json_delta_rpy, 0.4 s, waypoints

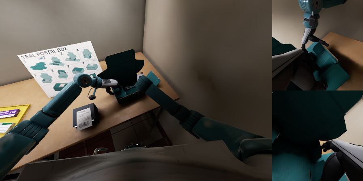R 536 -76 903, 16 -2 -99, 98 -14 16, 96, tips 15 -27 114, 21 121 115, 4 121 116. L 487 88 916, 7 -17 -98, -38 91 -18, 23, tips 15 -20 124, 15 -72 126, 6 -44 70. Base. Head -6 54. Camera 120 -7 1416, 59 -6 -81, -10 -99 0

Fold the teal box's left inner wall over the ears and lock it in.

{"right": {"position": {"x": -0.7, "y": 4.9, "z": -6.4}, "rotation": {"roll": -0.1, "pitch": 0.7, "yaw": -4.0}, "thumb": {"thumb_x": 1.0, "thumb_y": 0.0, "thumb_z": -1.0}, "index": {"index_x": 0.7, "index_y": -4.6, "index_z": 3.1}, "middle": {"middle_x": 0.0, "middle_y": 0.0, "middle_z": -0.1}}, "left": {"position": {"x": 0.7, "y": -0.3, "z": -0.5}, "rotation": {"roll": 0.0, "pitch": 0.1, "yaw": 0.0}, "grip": 0.21, "thumb": {"thumb_x": -0.1, "thumb_y": -1.6, "thumb_z": -0.3}, "index": {"index_x": 0.6, "index_y": 2.1, "index_z": -0.9}, "middle": {"middle_x": -0.1, "middle_y": -0.1, "middle_z": 0.4}}}
